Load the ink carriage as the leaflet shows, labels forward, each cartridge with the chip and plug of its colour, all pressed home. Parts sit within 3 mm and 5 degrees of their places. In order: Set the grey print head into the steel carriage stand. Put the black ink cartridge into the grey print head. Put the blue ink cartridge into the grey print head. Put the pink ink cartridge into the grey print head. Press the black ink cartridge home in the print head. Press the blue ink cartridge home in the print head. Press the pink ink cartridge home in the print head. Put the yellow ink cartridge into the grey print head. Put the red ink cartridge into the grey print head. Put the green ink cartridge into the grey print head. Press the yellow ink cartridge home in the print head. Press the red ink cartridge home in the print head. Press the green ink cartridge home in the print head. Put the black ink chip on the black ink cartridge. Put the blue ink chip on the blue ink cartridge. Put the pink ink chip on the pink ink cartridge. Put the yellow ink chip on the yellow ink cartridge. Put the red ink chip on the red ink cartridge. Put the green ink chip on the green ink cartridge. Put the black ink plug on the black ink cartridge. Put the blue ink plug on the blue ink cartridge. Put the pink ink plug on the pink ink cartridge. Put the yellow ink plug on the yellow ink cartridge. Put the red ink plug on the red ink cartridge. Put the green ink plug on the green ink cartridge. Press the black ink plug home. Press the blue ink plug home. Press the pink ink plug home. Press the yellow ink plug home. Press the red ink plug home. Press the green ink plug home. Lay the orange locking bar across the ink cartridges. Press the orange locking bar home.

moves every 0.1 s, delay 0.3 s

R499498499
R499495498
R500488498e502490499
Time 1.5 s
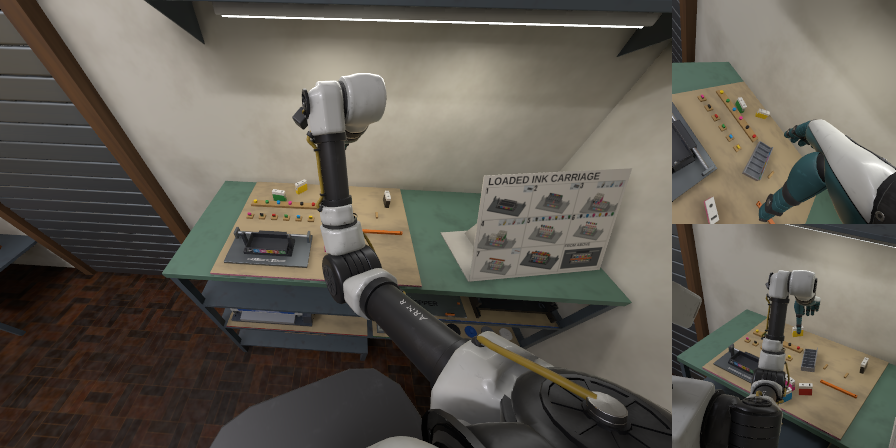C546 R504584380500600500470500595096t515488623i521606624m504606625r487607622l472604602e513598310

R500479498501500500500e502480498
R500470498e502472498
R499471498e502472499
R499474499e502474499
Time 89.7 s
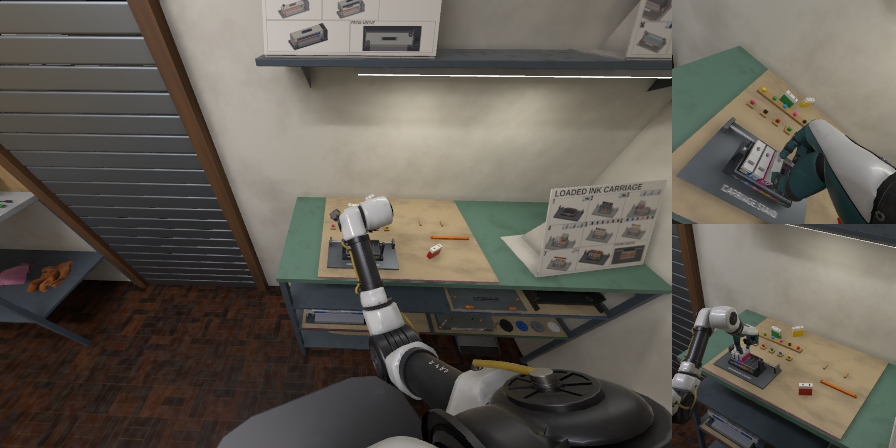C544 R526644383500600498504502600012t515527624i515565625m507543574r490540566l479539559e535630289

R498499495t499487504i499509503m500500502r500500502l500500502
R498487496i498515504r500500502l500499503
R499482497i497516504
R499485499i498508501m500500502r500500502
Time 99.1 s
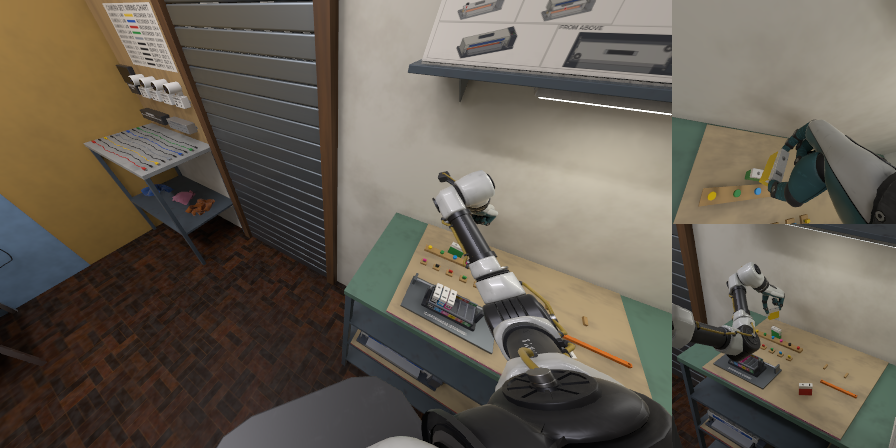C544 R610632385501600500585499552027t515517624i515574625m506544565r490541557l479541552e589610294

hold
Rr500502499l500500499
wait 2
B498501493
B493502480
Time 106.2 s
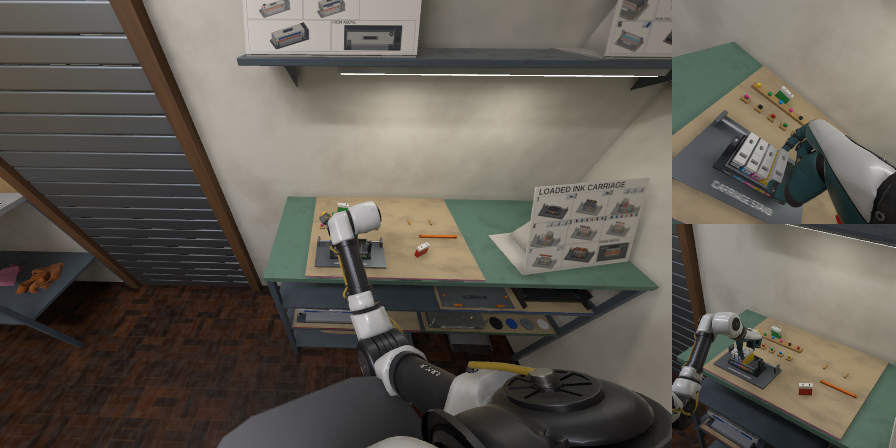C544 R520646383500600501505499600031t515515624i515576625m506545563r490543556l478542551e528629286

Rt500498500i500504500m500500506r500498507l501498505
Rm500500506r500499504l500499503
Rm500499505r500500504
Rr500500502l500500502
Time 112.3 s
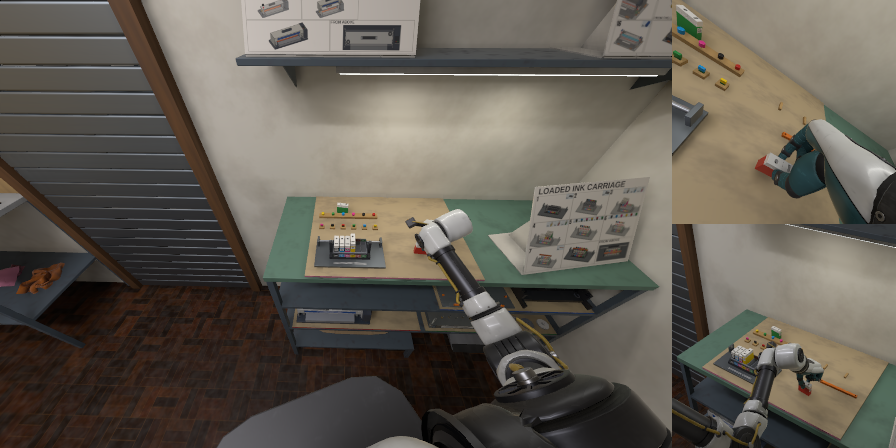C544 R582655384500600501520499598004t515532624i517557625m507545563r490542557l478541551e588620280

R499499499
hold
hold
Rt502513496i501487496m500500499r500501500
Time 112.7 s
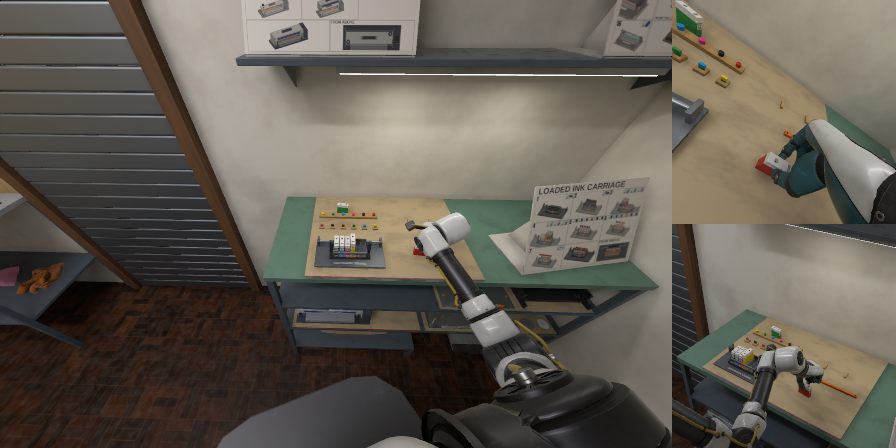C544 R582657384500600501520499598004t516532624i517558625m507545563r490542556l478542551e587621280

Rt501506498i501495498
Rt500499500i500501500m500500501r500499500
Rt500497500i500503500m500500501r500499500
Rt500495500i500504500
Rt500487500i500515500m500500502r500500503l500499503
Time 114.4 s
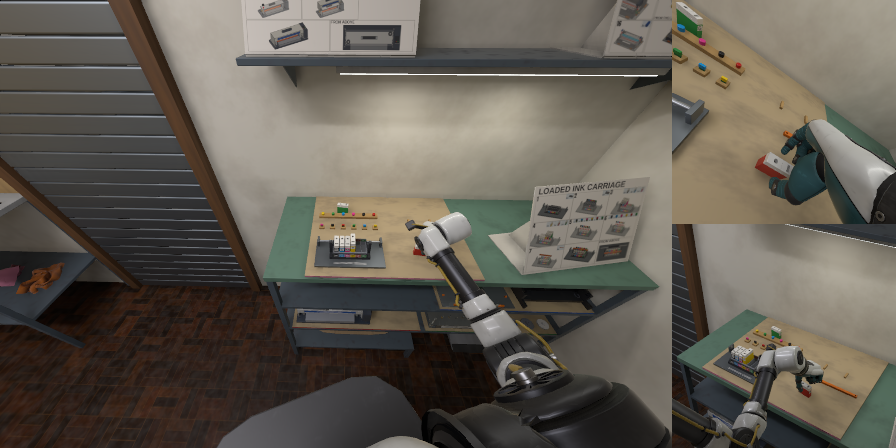C544 R582654384500600501520499598023t515520624i515573626m507543574r490541566l479540559e589619281

hold
hold
hold
R499498499500499499500t500491500i500509500
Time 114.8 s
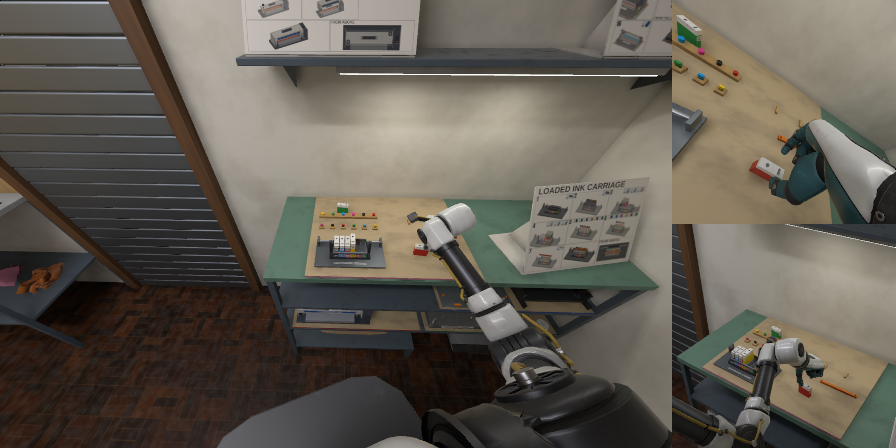C544 R582649384500600500520500598023t515520624i515573626m507543574r490541566l479539560e590618282

R499498499500496499500t500486500i500514500
R499497499500488500500
R499497499500479500500
R499498499500468500500
R499498499499460500500
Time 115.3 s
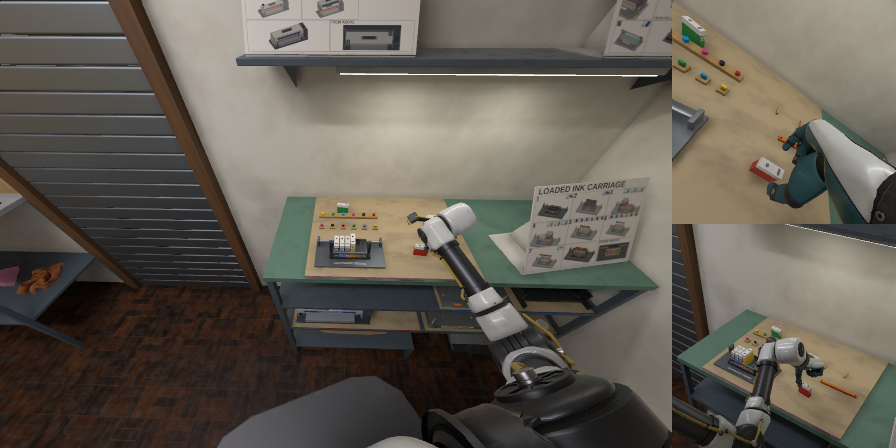C544 R582649384500600500513500599041t515508624i515586626m507543574r490541566l478539560e592617281

R499498499500457501500
R498498499500456501500
R498498499500457501500
R498497499500456501500
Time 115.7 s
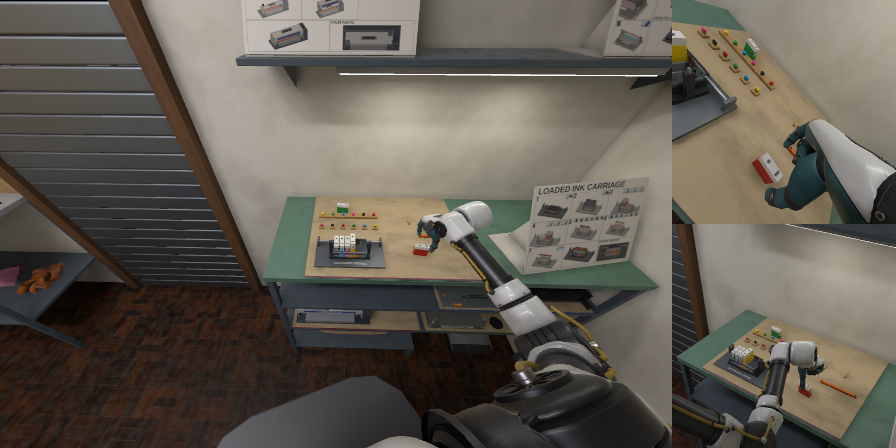C544 R582649384501600499470501595044t515506624i515587626m507543574r490541566l478539560e599610282

R498497499500456501500
R498498499500458500500
R498498499500463500500
R498498498500472500500
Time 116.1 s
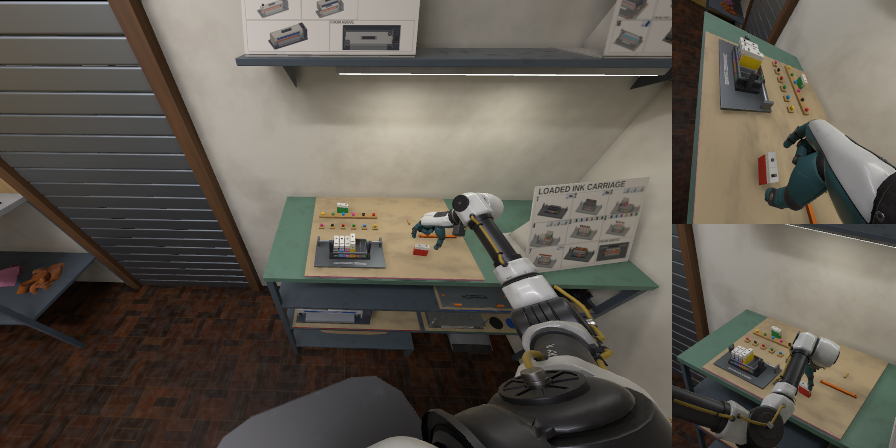C544 R582649384500600499416501554044t515506624i515587626m507543574r490541566l478539560e596604294

R498497498500482500500
R499498498500492499500
hold
hold
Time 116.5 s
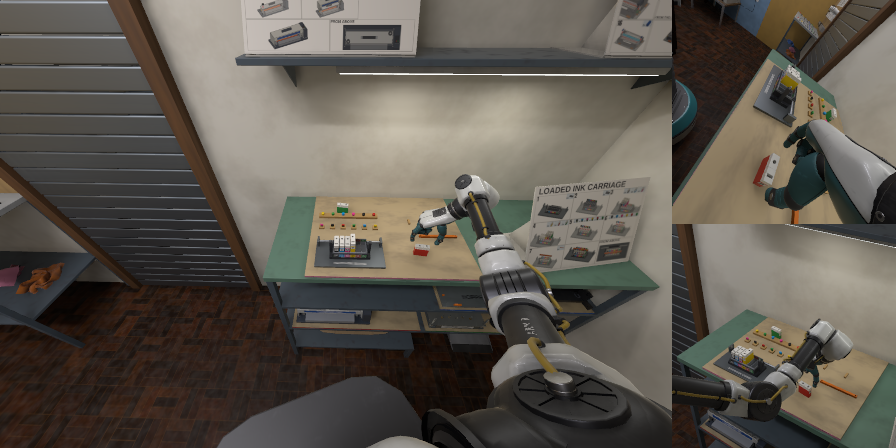C544 R581649383500600500401500516044t515506624i515587626m507543574r490541566l478539560e586600306

R499498498500500500500
hold
hold
R499506499500503500500t500506500i500496500
R499514499500505500500
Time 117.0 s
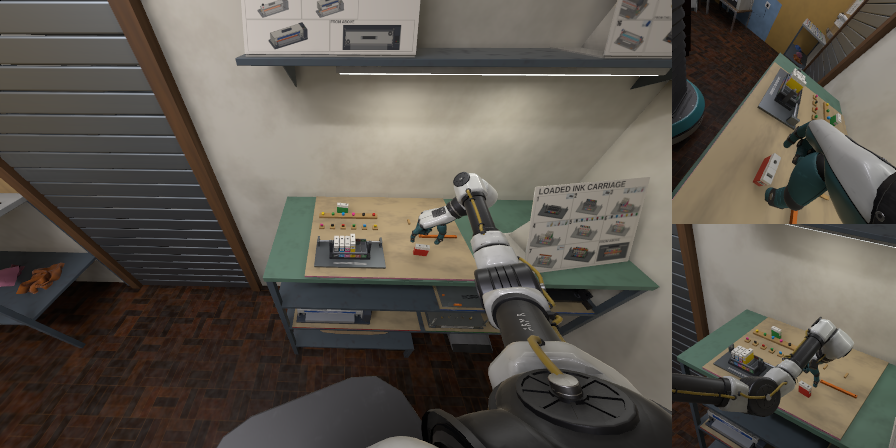C544 R581649383500600500401500514044t515506624i515587626m507543574r490541566l478539560e585600307

R499517498t500506500i500496500
R499513498t500504500i500496500
R499506498t500503500i500496500
R500501498t500503500i500496500
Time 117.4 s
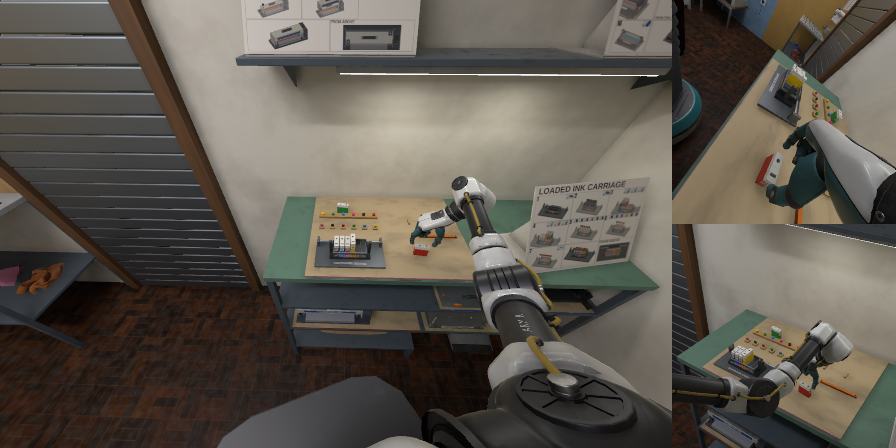C544 R581654383500600499402500518036t515512624i515583626m507543574r490541566l478539560e584601307

Rt500503500i500495500
Rt500504500i500495500
Rt500504500i500494500
R499497499t500501500i500498500
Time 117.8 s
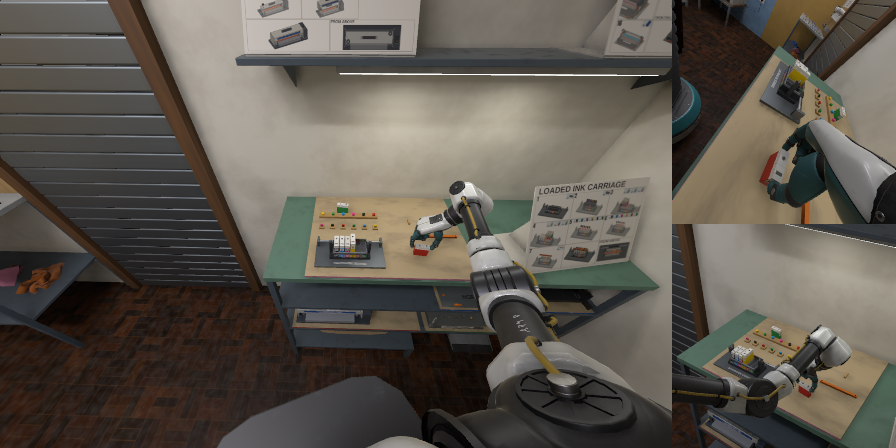C544 R581656383500600499402500518031t515515624i515579626m507543574r490541566l478539560e583602307

R499491499t501508499i501491498m500500499r500500499l500500499
R498482499t502516497i502484496m500500497r500500497l501500497
R498465498500501500500t502521496i502480495
R495451498500504500500i502481496m500500497r500500497l501501497
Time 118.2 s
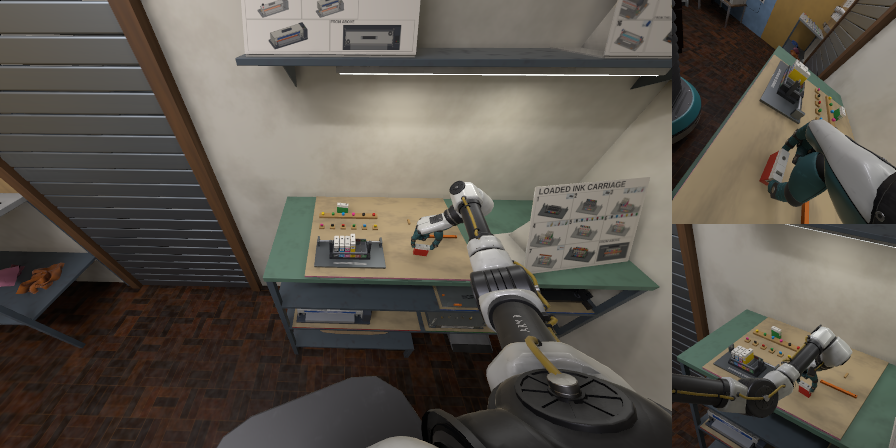C544 R581656384500600499402500518029t514516624i515576626m507543574r490541566l478539560e583602307

R484447498499512500500t501521496i502480496m500500497r500500497l501501497
R469456497497522501500m500500497
R455473497496532502500m500500497r500500497l500500498
R448489497496538503500
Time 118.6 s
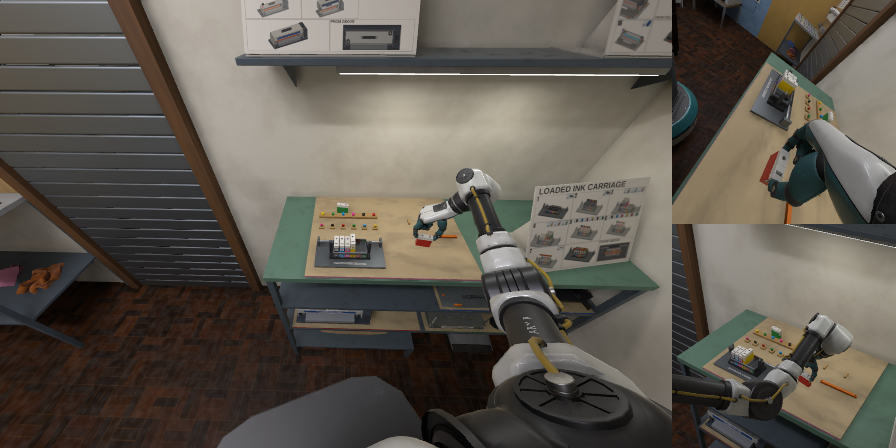C544 R579639384501600499403501525026t515517624i515574625m507543569r490540562l479540555e589600303

R444498497496541504500m500500497r500501497l500500498
R441499497497542504500
R442499498498542504500
R444499498498541505500m500501498r500501498l500501499
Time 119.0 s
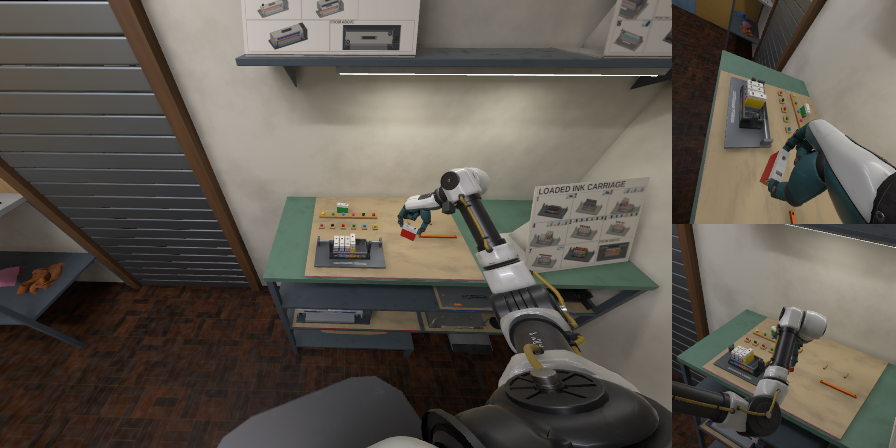C544 R562632383497600495422501563026t515517624i514574625m507543567r490540559l479540554e591605297

R447499497498539505500
R455501497499533504500
R463505497499527503500m500501499r499501499l500501499
R477518497499517501500
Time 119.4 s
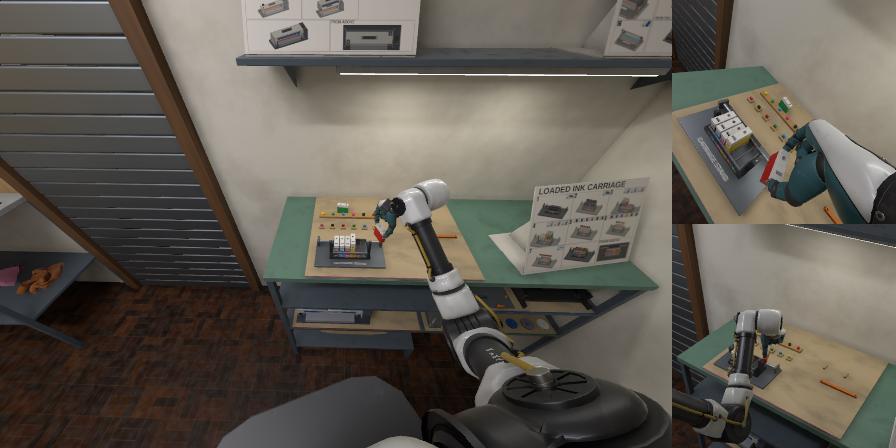C544 R536632382486599497476500597027t515517624i514574625m507544563r490542556l478541552e563625293

R490530498500508500500
R499526499
R500510499
R499500499
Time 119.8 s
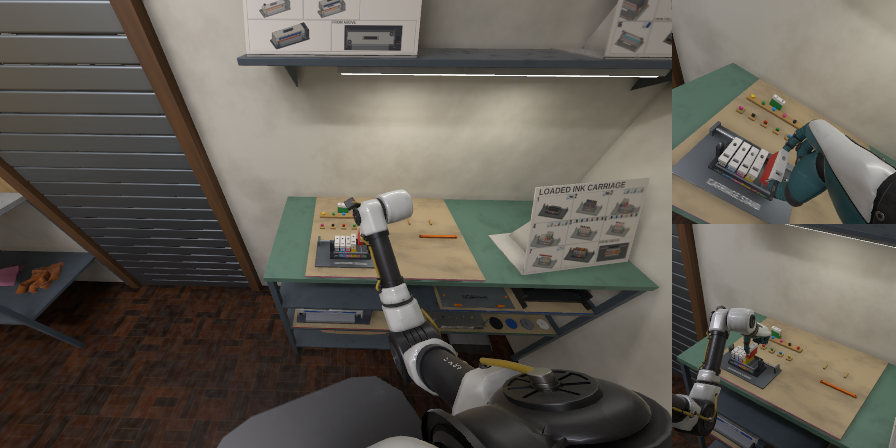C544 R527639382482598500503500600027t515517624i514574625m507545563r490543556l478542551e545630288

hold
hold
hold
R499501500499500502500
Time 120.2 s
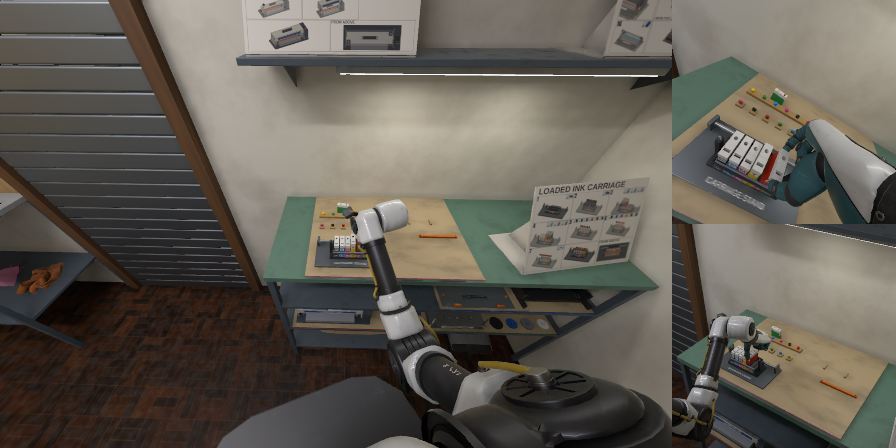C544 R526642382483598501503500600027t515517624i514574625m507545563r490543556l478542551e544631287

R500503502499500504500
R500504502
R500504500
R500502499
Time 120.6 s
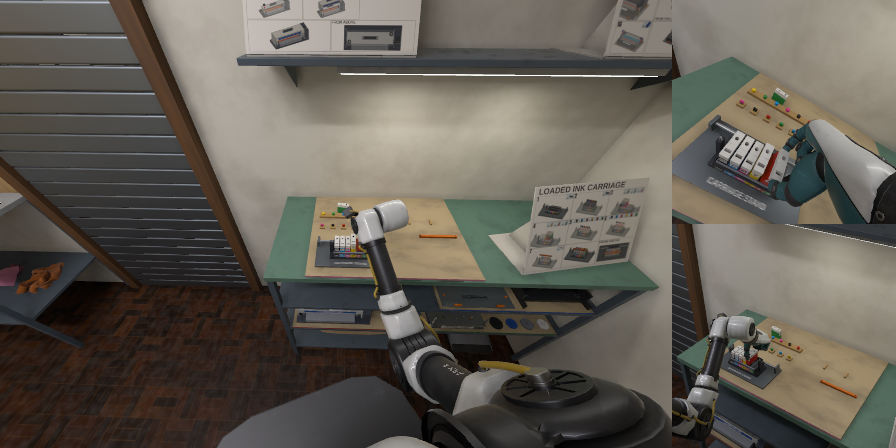C544 R526643382481598500503501600027t515517624i514574625m507545563r489543556l478542551e544631287

R501499499
R499498499500500496500
R496498498500500491500
R493499499500500489500
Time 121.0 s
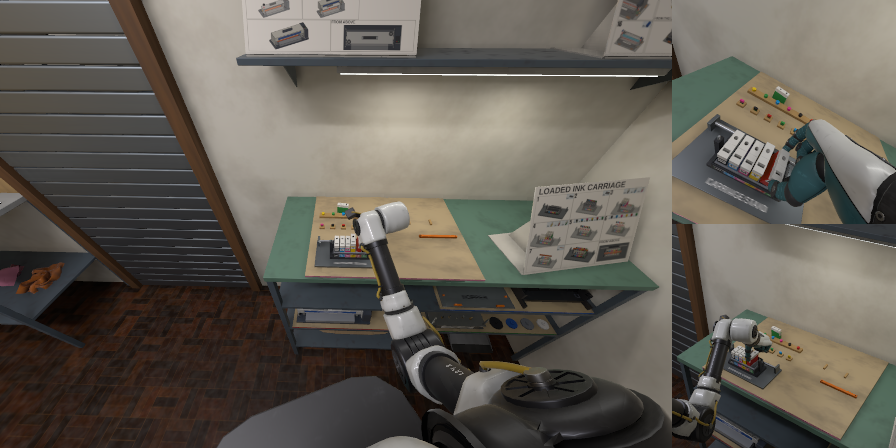C544 R526645383479598499503501600027t515517624i514574625m507545563r489543556l478542551e546631287

R493500499500500489500
R494501499500500492500t500521496
R495501498500500494500
R498501498
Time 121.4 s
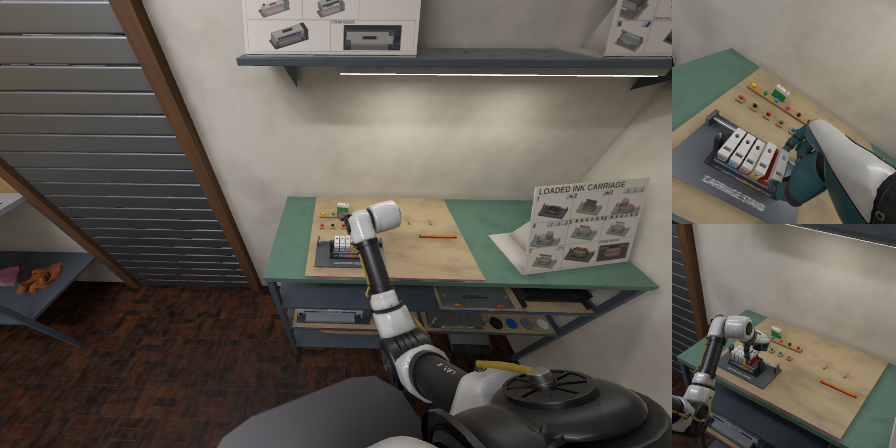C544 R525645383492600499503501600027t515517624i514574625m507545563r489543556l478542551e538630287

hold
hold
hold
R499499499t501516497i502485497
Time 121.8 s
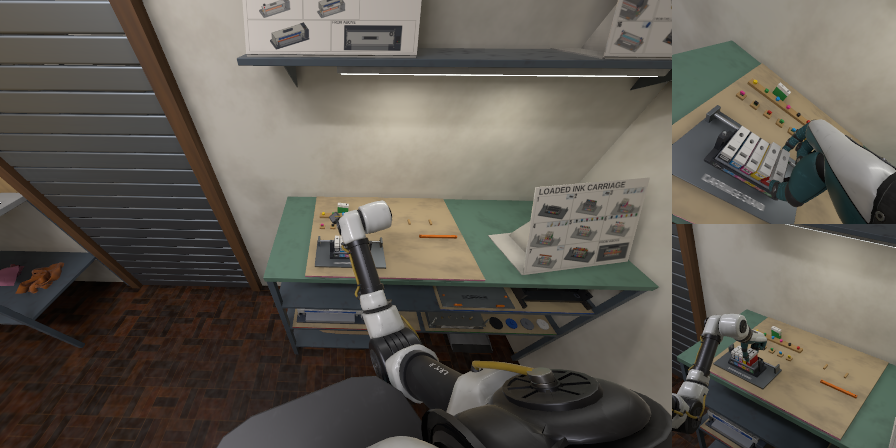C544 R525646383497600499503501600027t513517624i514574625m507545563r489543556l478542551e535630287

Rt501505499i501495499
Rt500499500i500501500
Rt500497500i500503500
Rt500495500i500505500
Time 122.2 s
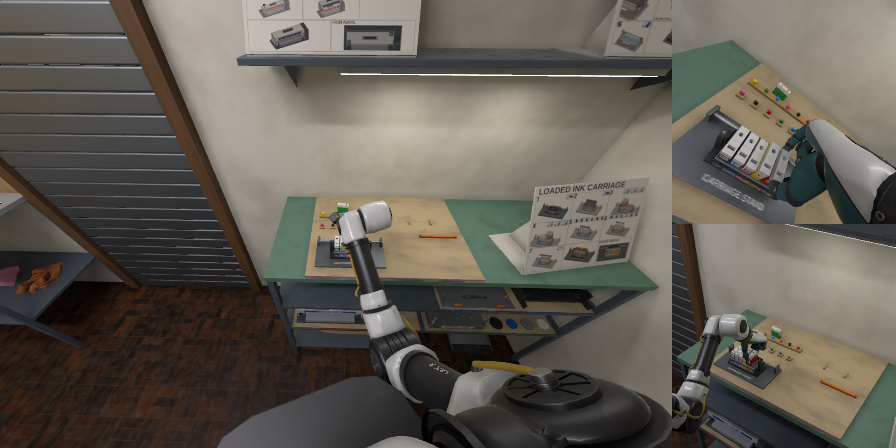C544 R525646383497600499503501600028t513517624i515575625m507545563r489543556l478542551e535630287

R499497499t501488500i500513500m500499505r500500503l500499504
R500489499t501491500i500510500m500499506r500499503l500499503
R502480499500499500500t501495500m500500506r500498507l501498506
R514479499500495500500t501500500m500500506r500499503l501500503
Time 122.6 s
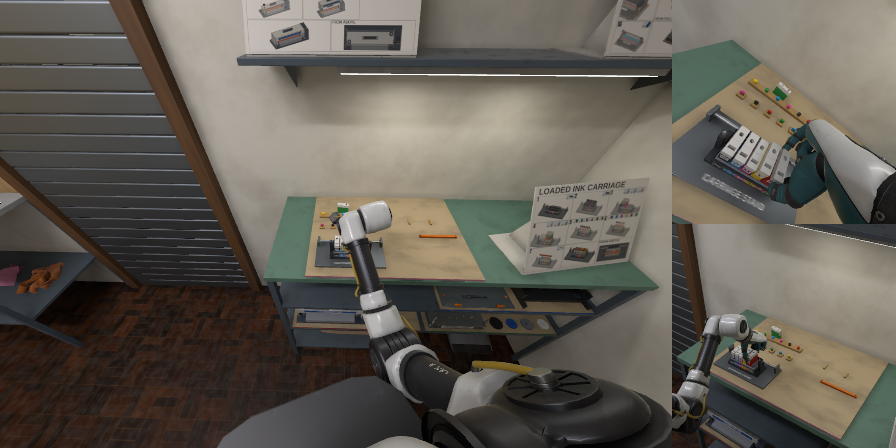C544 R524646383497600499503501600038t513510624i514582625m507545564r490542556l478541551e535630287

R528482499501490499500m499500505r500500502l500500503
R546490499501484499500m499499504r500500502l500500502
R558495500500479499500
R564498499500477499500m500500501r500500502
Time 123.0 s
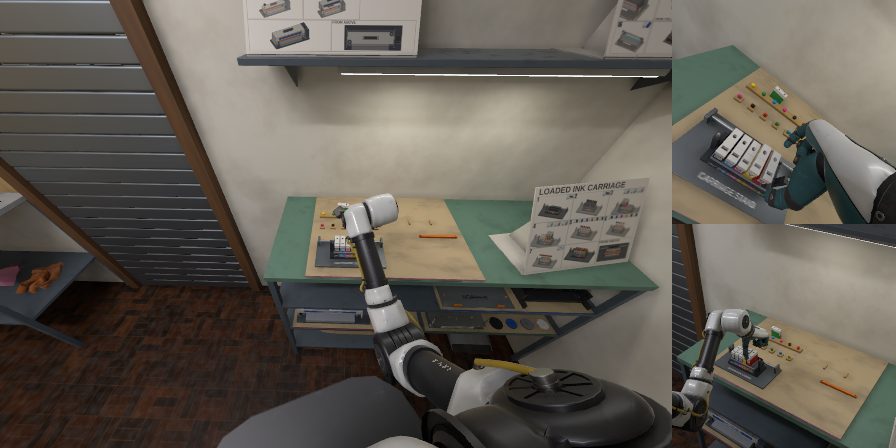C544 R528640383497600499499501600045t515506624i515588625m507544571r490541562l478540556e537629290

R564497498500476500500r500500502l501500501
R561497498500477500500
R557497499501479500500
R546498499501483500500r500499501l500499501
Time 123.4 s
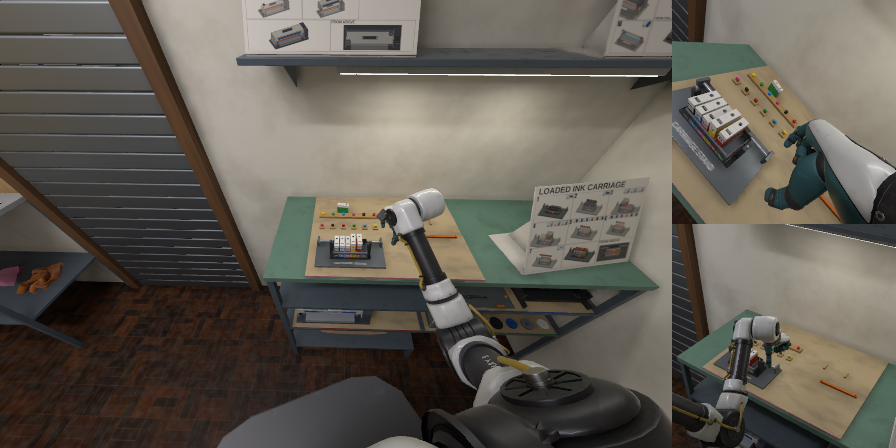C544 R551639383500600499470501595044t515506624i515588625m506543574r490541564l478540558e569625290

R530497499501489500500
R514497500
R504498500500498500500
hold
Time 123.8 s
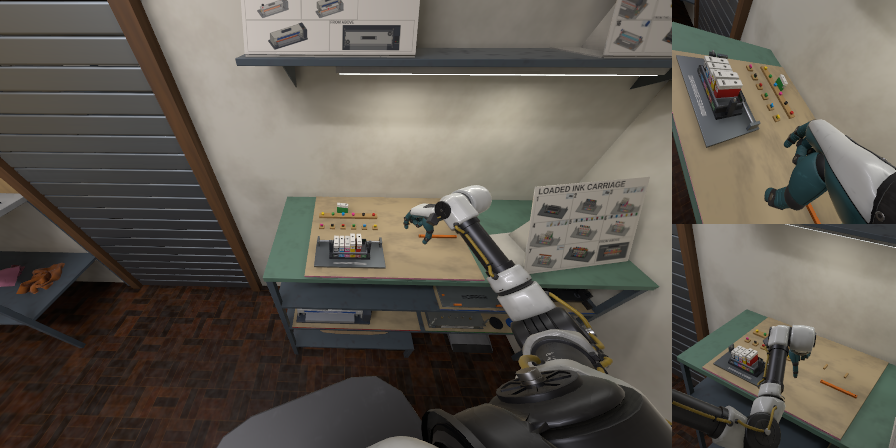C544 R573638383500600500444500583045t515506624i515588625m506544574r490540566l478539560e600605287

R499499499
hold
B501499502
B504497512
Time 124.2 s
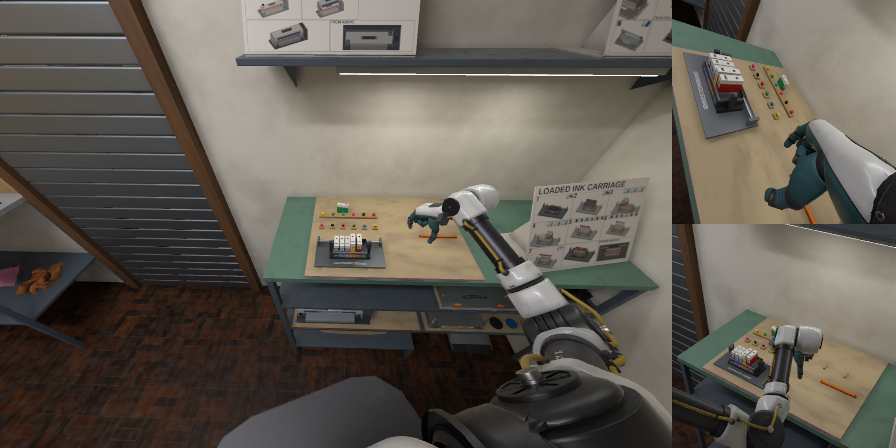C544 R575638383500600500443501582045t515506624i515588625m506544574r490540566l478539560e601604287

B508495526
B513492541
B517489554
B521487564
B523486572
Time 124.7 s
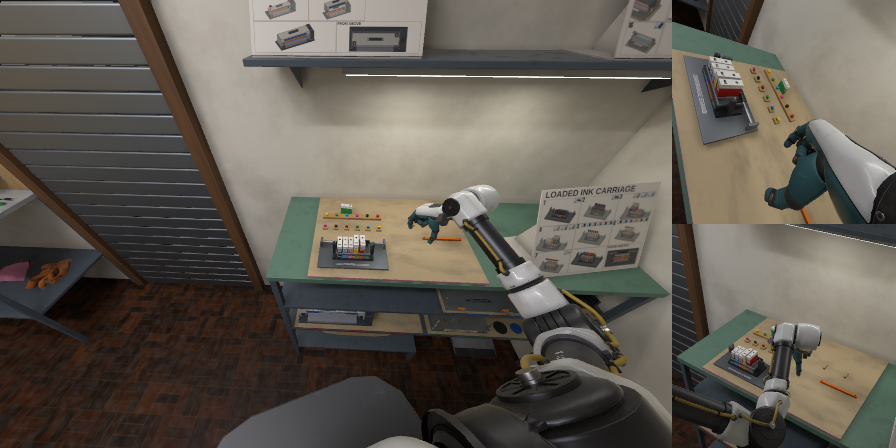C543 R575638383500600500443500582045t515506624i515588625m506544574r490540566l478539560e600604290

B524485576
B524485577
B525486576
B523487570
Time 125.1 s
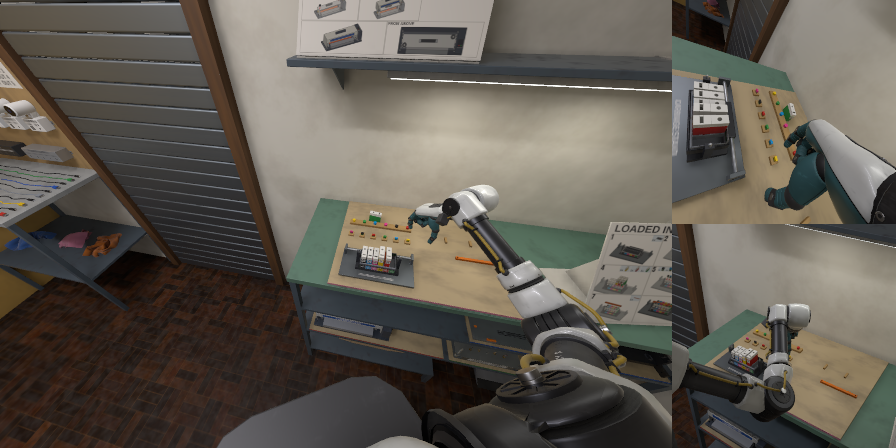C544 R574639383500600500443500582045t515506624i515588625m506544574r490540566l478539560e600604290

B519488561
B516490551
B512492538
R500497497 B507495522
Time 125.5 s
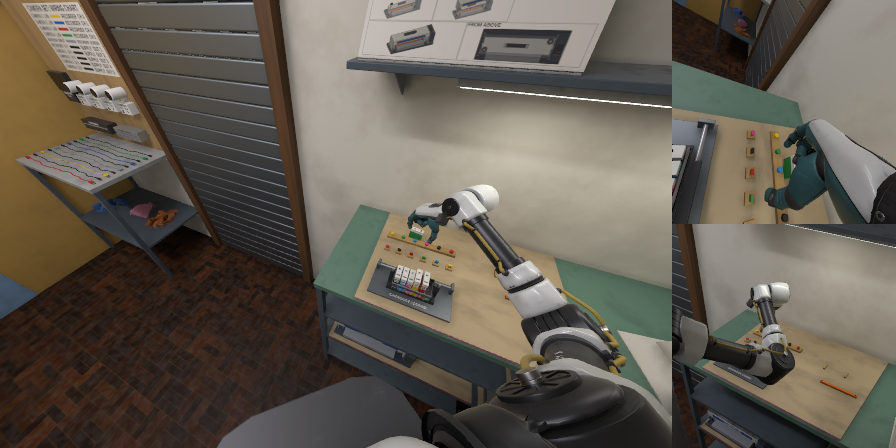C544 R574639383500600499443501582045t515506624i515588625m506544574r490540566l478539560e600604289

hold
hold
hold
hold
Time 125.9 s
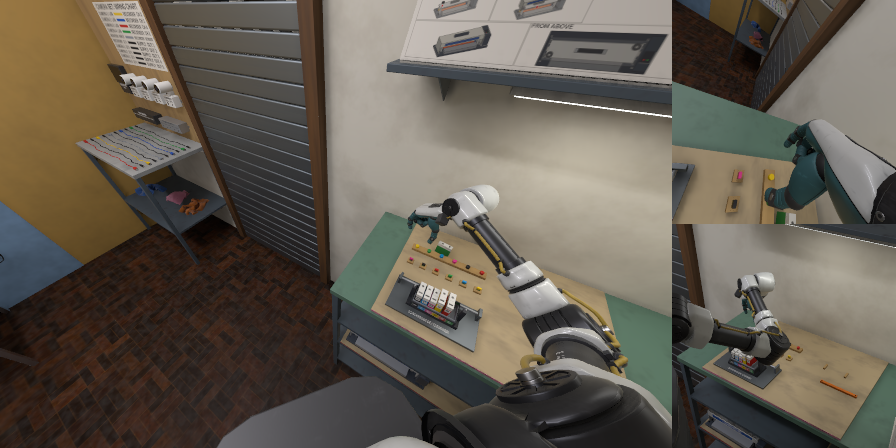C544 R574639382500600499443501582045t515506624i515588625m506544574r490540566l478539560e601604285

hold
R517500501500496500500
R536500502500491500500
R553502502500487500500
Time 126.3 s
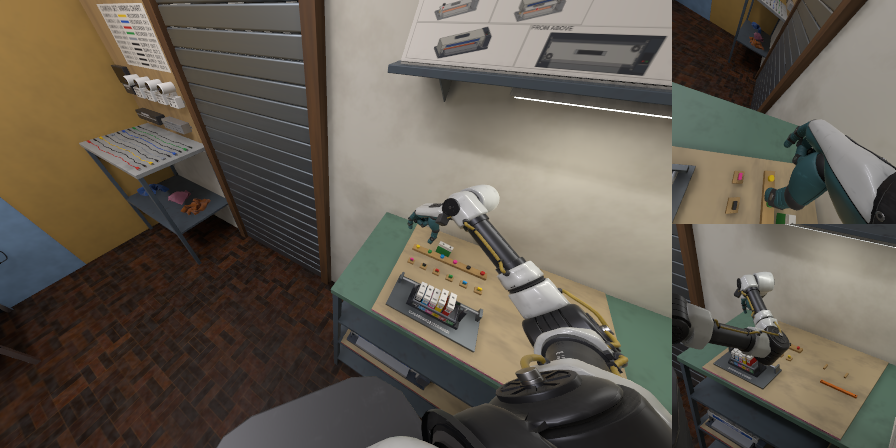C544 R575638383500600500443500582045t515506624i515588625m506544574r490540566l478539560e601604287

R559506502500485500500
R550516502501488500500
R532526501501491500500
R514524499500495500500
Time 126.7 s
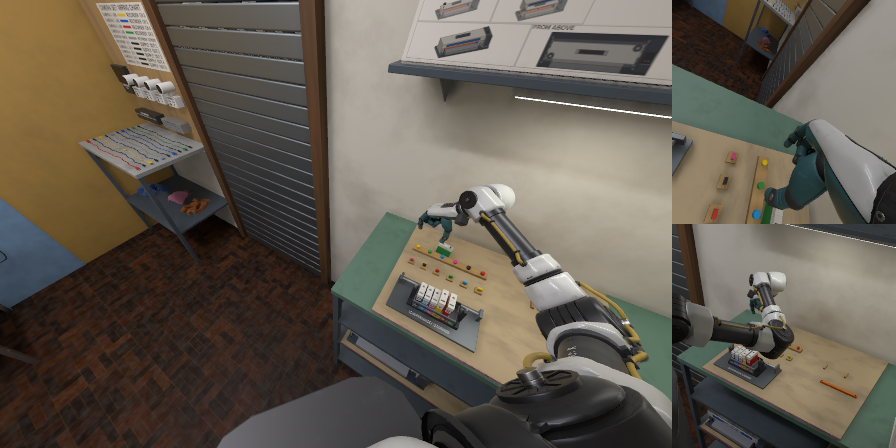C544 R590640384500600499432501574045t515506624i515588625m506544574r490540566l478539560e605596289

R504511499
hold
R499498498
Rt500502500i500497500
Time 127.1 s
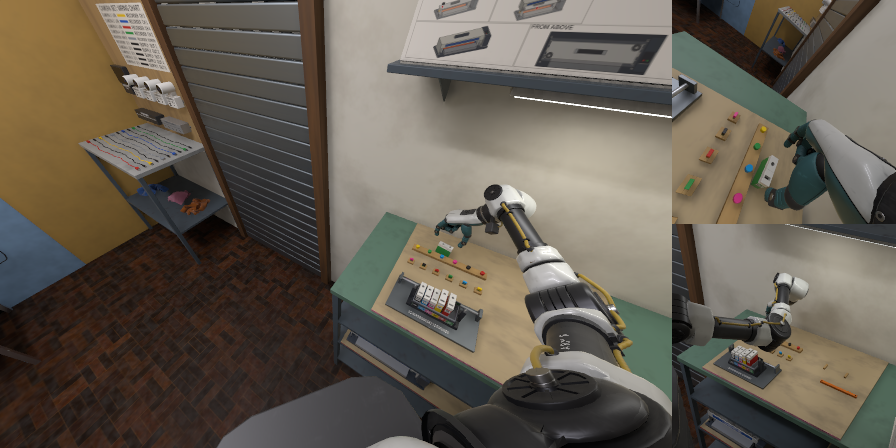C544 R603649384499600500425500566045t515506624i515588625m506544574r490540566l478539560e601597294

R499504498t500505500i500495500
R498512497500501499500i500495500
R498516497t500504500i500495500
R499514498t500504500i500495500
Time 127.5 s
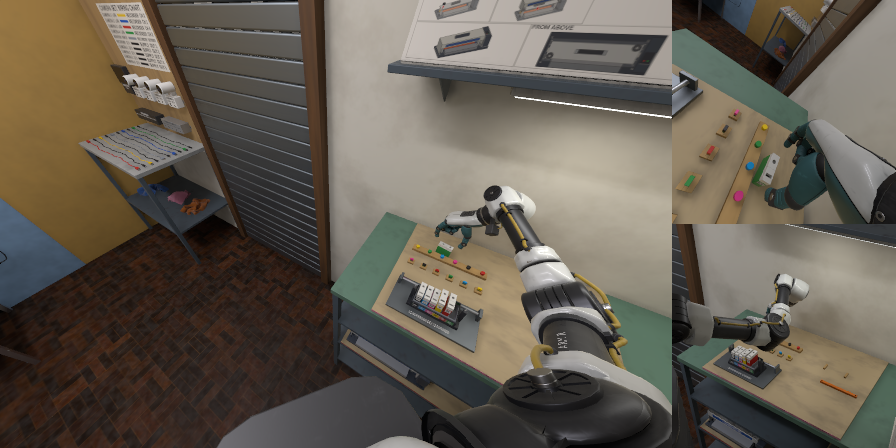C544 R603649384500600500425500566044t515506624i515587625m506544574r490540566l478539560e601597294

R499508499t500504500i500495500
Ri500495500
R499498498500501500500t500503500i500495500
Rt500504500i500495500
